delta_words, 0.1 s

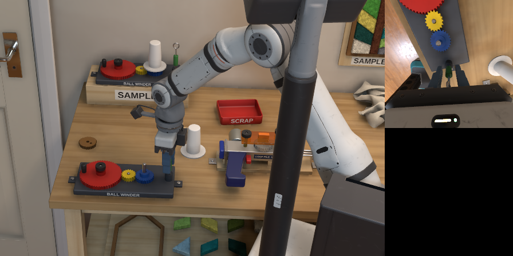R -20 1044 1322, 1 100 -1, 22 1 98, 30. Camera 1111, 2 57 82, 100 -4 0

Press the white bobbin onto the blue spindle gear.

R up 13
